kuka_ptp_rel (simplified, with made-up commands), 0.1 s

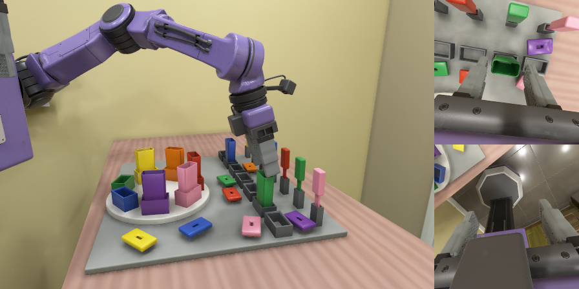R joints 152 44 70 116 100 117 -153, 334 -130 1177, 0 0 -100, 0 -100 0, 94. L joints 121 11 43 65 -37 -75 -100, 666 142 987, 26 10 -96, 35 -94 0, 55. Torso joints 720. Base. Camera 646 -385 1174, -14 95 -27, 99 14 -1

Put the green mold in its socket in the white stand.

R: PTP_REL {A1 0.06, A2 0.12, A3 0.01, A4 0.12, A5 0.00, A6 0.01, A7 0.03}
L: PTP_REL {A1 -0.48, A2 0.05, A3 -0.25, A4 0.52, A5 -0.82, A6 1.02, A7 0.22}
